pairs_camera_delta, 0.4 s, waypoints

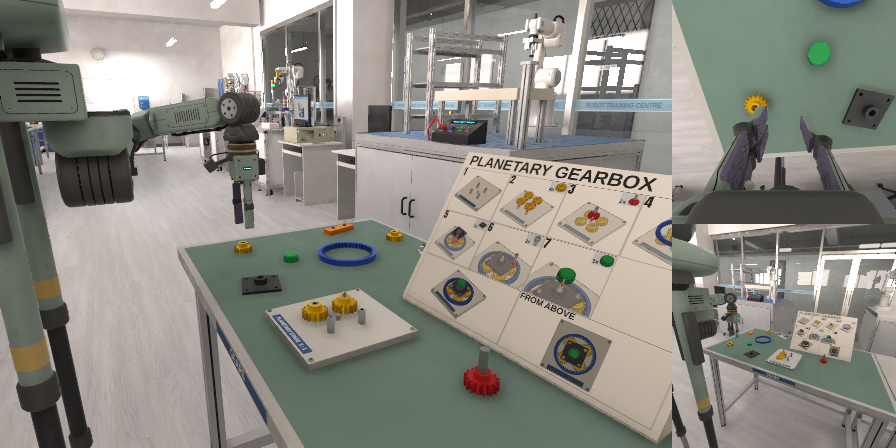R -208 -14 990, 1 96 26, 40 24 -88, 42. Base. Camera 354, 0 -96 -27

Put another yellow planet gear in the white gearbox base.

position x=-23 y=+19 z=+49 rotation rx=+0.3 ry=+0.0 rz=+0.3 | base forward=+0 left=+0 turn_left=+0.0
